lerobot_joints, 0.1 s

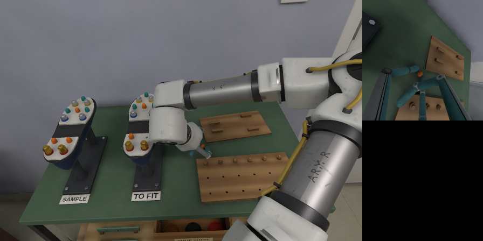R joints 144 44 -120 127 -109 86 -7, 596 -224 17, 52 -33 -79, -13 -94 30, 43, tips 0 -19 199, -38 -22 122, -17 10 199. Torso joints 123. Base. Camera 87 -177 590, 74 3 -67, -2 -100 -6
{"j1.pos": 144.1, "j2.pos": 44.4, "j3.pos": -119.5, "j4.pos": 127.1, "j5.pos": -109.0, "j6.pos": 86.1, "j7.pos": -6.7, "grip.pos": 24, "thumb_x.pos": 0.0, "thumb_y.pos": -18.8, "thumb_z.pos": 199.0, "index_x.pos": -38.5, "index_y.pos": -22.0, "index_z.pos": 122.0, "middle_x.pos": -17.3, "middle_y.pos": 9.9, "middle_z.pos": 198.7, "t1.pos": 122.9, "forward.pos": 0.0, "left.pos": 0.0, "turn_left.pos": 0.0}

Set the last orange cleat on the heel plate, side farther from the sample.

{"j1.pos": 144.2, "j2.pos": 44.5, "j3.pos": -119.5, "j4.pos": 127.0, "j5.pos": -108.6, "j6.pos": 86.2, "j7.pos": -7.2, "grip.pos": 25, "thumb_x.pos": 0.0, "thumb_y.pos": -20.0, "thumb_z.pos": 200.1, "index_x.pos": -38.4, "index_y.pos": -21.9, "index_z.pos": 122.0, "middle_x.pos": -18.7, "middle_y.pos": 9.9, "middle_z.pos": 199.3, "t1.pos": 122.7, "forward.pos": 0.0, "left.pos": 0.1, "turn_left.pos": 0.0}
